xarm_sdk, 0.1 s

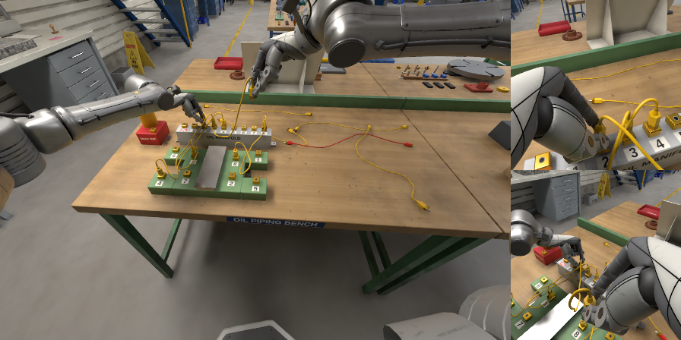R 608 -83 321, -9 51 -86, 98 17 0, 2, tips 16 37 134, 18 62 136, 7 49 68, -11 47 60. L 841 88 110, -5 -48 -87, -98 20 -5, 0, tips 17 -39 134, 17 -62 137, 7 -49 68, -11 -47 60. Base. Head -9 46. Camera 133 -13 535, 69 -10 -72, -15 -99 0
right.set_servo_cartesian([607.8, -83.3, 321.5, -179.9, -31.0, 99.9])
right.set_gripper_position(16)
right.move_thumb(16.3, 37.1, 134.5)
right.move_index(18.1, 61.5, 135.9)
right.move_middle(7.4, 49.0, 67.7)
right.move_ring(-10.8, 46.8, 60.4)
left.set_servo_cartesian([841.2, 88.0, 109.5, -176.4, -28.9, -103.6])
left.set_gripper_position(2)
left.move_thumb(16.6, -39.2, 134.4)
left.move_index(16.9, -61.9, 136.9)
left.move_middle(6.9, -49.2, 67.7)
left.move_ring(-10.8, -46.7, 60.4)
base.move(0.0, 0.0, 0.0)
head.move(-8.7, 45.9)

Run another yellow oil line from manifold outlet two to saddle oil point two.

right.set_servo_cartesian([609.4, -82.9, 320.7, -179.8, -31.0, 99.9])
right.set_gripper_position(0)
right.move_thumb(11.3, 57.1, 127.5)
right.move_index(20.4, 44.4, 129.2)
right.move_middle(7.2, 48.8, 67.0)
right.move_ring(-10.8, 46.6, 59.6)
left.set_servo_cartesian([839.8, 89.0, 94.3, -177.2, -28.7, -103.2])
left.set_gripper_position(0)
left.move_thumb(21.6, -77.2, 115.4)
left.move_index(25.9, -20.9, 113.9)
left.move_ring(-10.8, -46.7, 60.5)
base.move(-0.1, -0.2, 0.0)
